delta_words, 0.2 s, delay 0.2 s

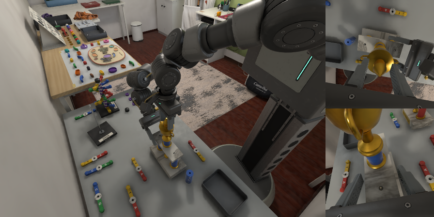R -19 598 430, 43 63 -65, -84 0 -55, 70. L 1 453 400, 0 100 0, -52 0 85, 44. Camera 727, -2 69 72, 100 3 0

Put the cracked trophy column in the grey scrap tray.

R left 9 up 13 away 14 L up 18 tipaway 0
